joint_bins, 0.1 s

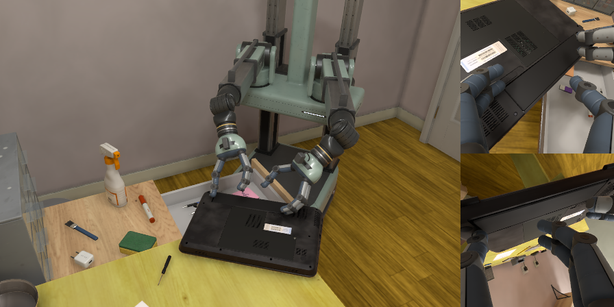R joints -16 96 271 25 -52 -95, 850 141 312, 57 51 -65, -36 86 36, 67, tips 0 -76 145, 12 8 147, -12 8 147. L joints 18 95 251 45 -70 38, 829 249 303, 59 -51 -63, -54 -83 17, 85, tips 0 52 145, 12 -50 146, -12 -51 146. Torso joints 373. Camera 1652 529 1000, -74 -38 -55, -46 89 1

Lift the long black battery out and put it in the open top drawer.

127 128 128 127 128 129 132 128 128 128 128 128 128 128 128 128 127 128 128 128 129 129 173 128 128 128 128 128 128 128 128 128 128
